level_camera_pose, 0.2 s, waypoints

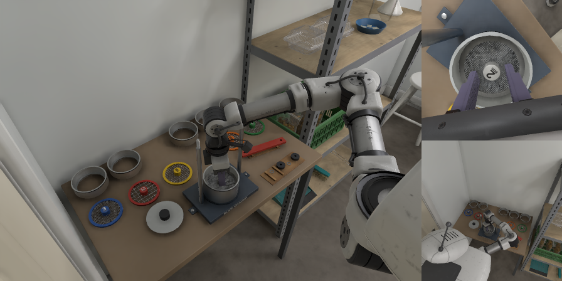R 21 724 611, 7 100 -1, 12 -1 -99, 40. Base. Camera 809, -1 68 73, 100 2 0
R505681403507600499512499401040 B500500500

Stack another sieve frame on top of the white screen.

R505673404507600499513498401040
